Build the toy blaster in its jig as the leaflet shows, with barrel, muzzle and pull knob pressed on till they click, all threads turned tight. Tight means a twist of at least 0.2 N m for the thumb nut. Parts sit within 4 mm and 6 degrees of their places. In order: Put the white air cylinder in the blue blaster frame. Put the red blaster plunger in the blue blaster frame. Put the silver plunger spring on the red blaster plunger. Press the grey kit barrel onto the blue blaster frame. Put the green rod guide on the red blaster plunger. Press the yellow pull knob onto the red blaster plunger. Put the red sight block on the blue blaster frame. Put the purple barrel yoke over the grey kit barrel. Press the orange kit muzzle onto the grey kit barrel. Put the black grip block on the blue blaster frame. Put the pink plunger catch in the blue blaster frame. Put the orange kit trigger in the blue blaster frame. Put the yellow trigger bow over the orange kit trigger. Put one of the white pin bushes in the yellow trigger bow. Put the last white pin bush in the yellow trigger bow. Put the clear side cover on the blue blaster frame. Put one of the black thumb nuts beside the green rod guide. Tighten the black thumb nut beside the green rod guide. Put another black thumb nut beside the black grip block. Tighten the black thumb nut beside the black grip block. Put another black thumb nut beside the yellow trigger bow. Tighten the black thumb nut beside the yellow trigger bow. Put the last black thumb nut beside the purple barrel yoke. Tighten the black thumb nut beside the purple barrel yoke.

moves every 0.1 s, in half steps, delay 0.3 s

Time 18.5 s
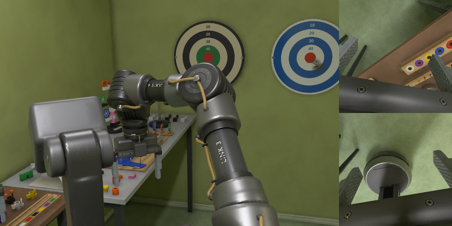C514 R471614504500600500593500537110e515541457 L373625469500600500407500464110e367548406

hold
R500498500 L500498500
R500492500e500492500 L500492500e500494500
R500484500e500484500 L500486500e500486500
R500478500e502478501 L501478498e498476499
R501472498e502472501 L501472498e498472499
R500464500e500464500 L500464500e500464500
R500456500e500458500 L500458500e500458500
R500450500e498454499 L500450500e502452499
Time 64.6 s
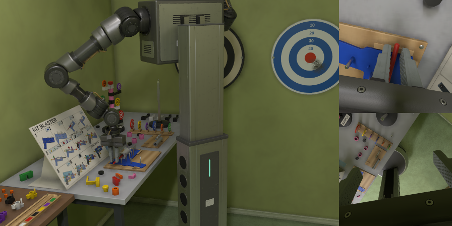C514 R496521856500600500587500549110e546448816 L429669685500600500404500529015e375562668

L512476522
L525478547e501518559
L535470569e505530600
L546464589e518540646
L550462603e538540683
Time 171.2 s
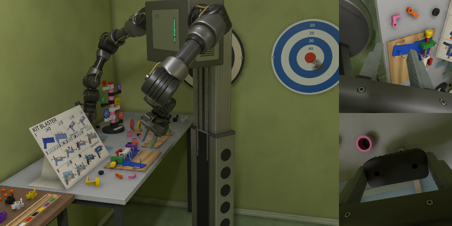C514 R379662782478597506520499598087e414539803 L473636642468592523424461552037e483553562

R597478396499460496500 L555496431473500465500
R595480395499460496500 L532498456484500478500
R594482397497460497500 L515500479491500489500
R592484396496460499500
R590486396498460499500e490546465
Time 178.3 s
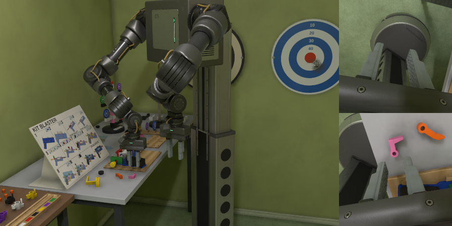C514 R455666659499600500404499527026e414572697 L500636603500600500417500556037e501544544

R502530499499500498500
R502538499
R500540500
R502534501
R500524500
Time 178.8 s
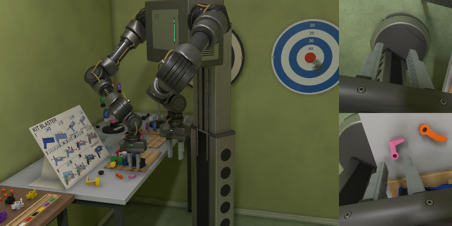C514 R455670658500600500404500527026e415574698 L500636603500600500417500556037e501544544

R500512500
hold
hold
R500498500500500500483
hold
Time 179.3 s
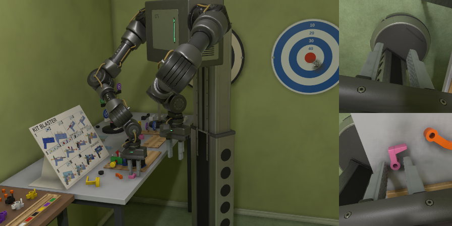C514 R455676658500600500404501527026e418576699 L500636603500600500417500556037e501544544

hold
hold
hold
R500500500500500500494
hold
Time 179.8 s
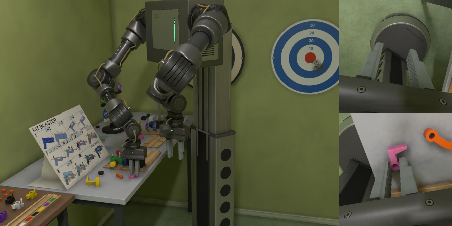C514 R455676658500600500404501527013e417576699 L500636603500600500417500556037e501544544

hold
R500470506e484484499
R495440517
R482438553
R470456591502502501500
R462470618e439480596
R457472627500502500500e442474608
R457474627500502500500e447470618
R463480614e461472616
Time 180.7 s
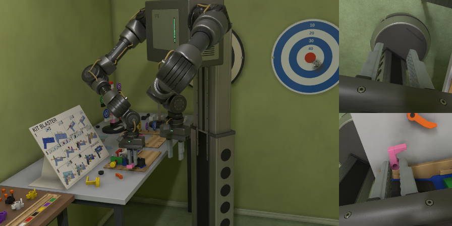C514 R451665671500600500404500528013e406571711 L500636603500600500417500556037e501544544

R474504580502502501500
R487526544
R495526515
hold
hold
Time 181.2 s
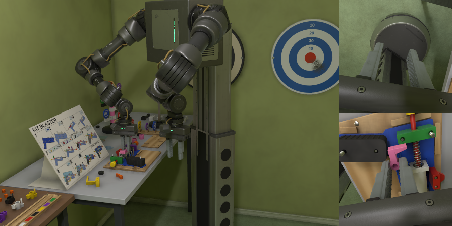C514 R442662697500600500404500529013e398566735 L500636603500600500417500556037e501544544

hold
R502506501498502499500
R502512501
R502516501
R501514498
